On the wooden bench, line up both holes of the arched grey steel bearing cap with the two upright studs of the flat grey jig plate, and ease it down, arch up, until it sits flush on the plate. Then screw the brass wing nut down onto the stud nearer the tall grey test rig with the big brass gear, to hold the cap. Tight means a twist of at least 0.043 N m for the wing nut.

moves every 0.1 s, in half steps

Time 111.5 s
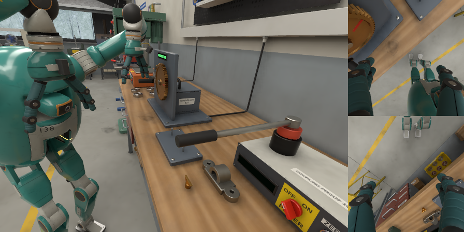C524 R430547345499600500542501591126t500425646i512574647m488574647e377501295 L457540431500600500458500409126t500575645i512426647m488426647e446495504

Lt500499500i500501500m500501500
L509504491498492500500t500491500i500509500m500509500
L522510474494478499500t500488500i500512500m500512500
L539520454490460498500t500489500i500511500m500511500
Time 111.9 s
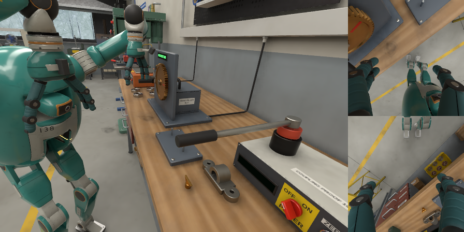C524 R430547345499600500542501591126t500425646i512574647m488574647e377501295 L460542428500600497468497405112t500565646i512436647m488436647e447495503

L555528437486444498500t500492500i500511500m500511500
L564532428483436496500t500493500i500511500m500511500
L564532426483434496500t500494500i500511500m500511500e521498454
L563532424481432497500t500494500i500511500m500511500e519496451
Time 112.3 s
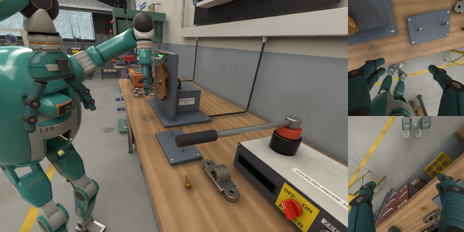C524 R430547345499600500542501591126t500425646i512574647m488574647e377501295 L474548412506599487514487402091t500556646i512449647m488449647e452496494

L563530424481432495500t500494500i500509500m500509500
L565532423481432497500t500493500i500504500m500504500
L565530423479434497500t500492500i500503500m500503500
L565532423478434499500t500502500i500501500m500501500
